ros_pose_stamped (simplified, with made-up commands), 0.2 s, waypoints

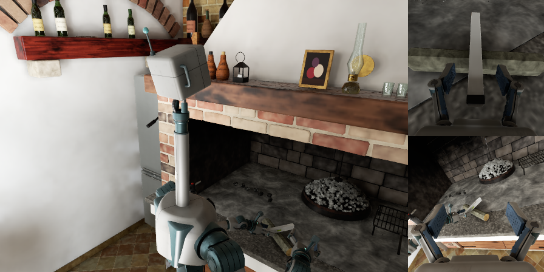R 460 -203 396, 82 57 -7, 51 -78 -37, 96. L 673 205 79, 87 -22 -43, -24 -97 0, 69. Base. Camera -396 -807 1177, 48 82 -32, 86 -50 0
right_pose: {position: {x: 0.4595, y: -0.2027, z: 0.3963}, orientation: {x: -0.728, y: -0.081, z: -0.600, w: 0.323}}
right_gripper: {position: 0.0960}
left_pose: {position: {x: 0.6734, y: 0.2046, z: 0.0785}, orientation: {x: 0.840, y: -0.104, z: 0.529, w: 0.065}}
left_gripper: {position: 0.0691}
base: {forward: 0.0000, left: 0.0000, turn_left: 0.000}

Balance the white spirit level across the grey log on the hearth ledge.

right_pose: {position: {x: 0.4591, y: -0.2024, z: 0.3966}, orientation: {x: -0.728, y: -0.081, z: -0.600, w: 0.322}}
left_pose: {position: {x: 0.6565, y: 0.2090, z: 0.0978}, orientation: {x: 0.840, y: -0.104, z: 0.529, w: 0.065}}
left_gripper: {position: 0.0704}
